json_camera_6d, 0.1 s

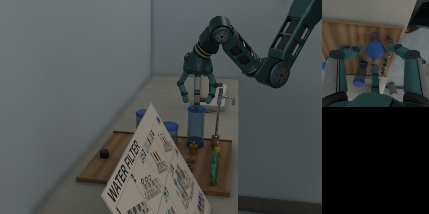R 115 -20 1316, -1 95 31, 82 19 -55, 63, tips 0 -40 153, 35 20 153, -35 20 153. Base. Camera 554, 1 -95 -31
{"arm": {"position": [0.115, -0.020, 1.316], "rotation": [0.579, -0.249, 0.777, 0.815, 0.187, -0.548], "gripper": 0.063, "thumb": [0.000, -0.040, 0.153], "index": [0.035, 0.020, 0.153], "middle": [-0.035, 0.020, 0.153]}, "base": [0.000, 0.000, 0.000]}

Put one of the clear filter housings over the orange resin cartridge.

{"arm": {"position": [0.116, -0.007, 1.321], "rotation": [0.579, -0.249, 0.777, 0.815, 0.187, -0.548], "gripper": 0.063, "thumb": [0.000, -0.040, 0.153], "index": [0.035, 0.020, 0.153], "middle": [-0.035, 0.020, 0.152]}, "base": [0.000, 0.000, 0.000]}
